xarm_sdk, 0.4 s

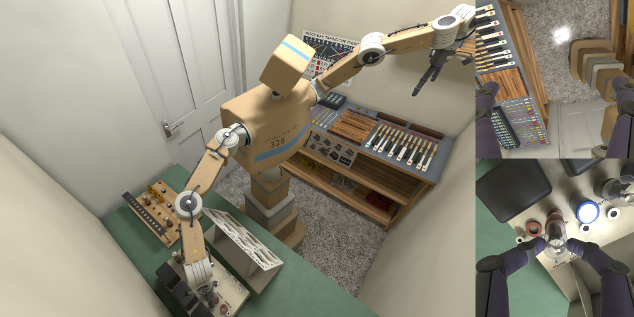R 323 -632 184, 0 0 -100, -92 39 0, 21, tips 0 -18 144, 0 20 145. L 388 436 696, 0 0 -100, 0 -100 0, 126, tips 0 75 146, 0 -74 147. Base. Camera 601 -614 1227, -56 37 -74, 61 79 -7
right.set_servo_cartesian([323.1, -631.7, 184.2, 179.8, 0.1, -112.8])
right.set_gripper_position(144)
right.move_thumb(0.0, -17.8, 144.5)
right.move_index(0.0, 20.2, 145.3)
left.set_servo_cartesian([388.2, 435.8, 696.4, -179.9, -0.1, -0.1])
left.set_gripper_position(850)
left.move_thumb(0.0, 74.6, 146.0)
left.move_index(0.0, -74.1, 146.5)
base.move(0.0, 0.0, 0.0)

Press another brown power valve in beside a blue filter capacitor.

right.set_servo_cartesian([323.9, -631.7, 165.0, 179.1, 0.1, -112.8])
right.set_gripper_position(46)
right.move_thumb(0.0, 17.2, 124.4)
right.move_index(0.0, -30.8, 108.3)
left.set_servo_cartesian([388.7, 435.8, 696.3, -179.9, -0.1, -0.1])
base.move(0.2, 0.0, 0.0)
